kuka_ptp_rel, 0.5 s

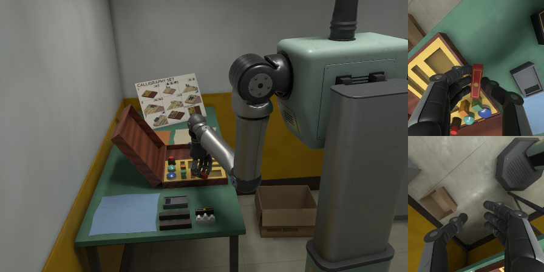R joints 86 47 -110 106 -68 -9 8, 470 -247 157, 0 0 -100, -77 64 0, 30, tips 0 -25 145, 23 23 147, 0 23 146, -23 23 146. L joints 5 -2 15 101 -1 -103 -60, 486 311 90, 4 -4 -100, -68 73 -6, 15, tips 0 18 145, 23 -15 147, 0 -15 147, -23 -15 147. Torso joints 890. Base. Camera -769 545 858, 89 -18 -42, -22 -98 -4

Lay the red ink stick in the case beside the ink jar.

R: PTP_REL {A1 0.01, A2 0.02, A3 0.00, A4 0.07, A5 -0.01, A6 -0.03, A7 0.04}
R: GRIP(30.1)
L: PTP_REL {A1 10.56, A2 1.07, A3 1.67, A4 -12.91, A5 -7.94, A6 1.13, A7 -13.18}
L: GRIP(0.4)
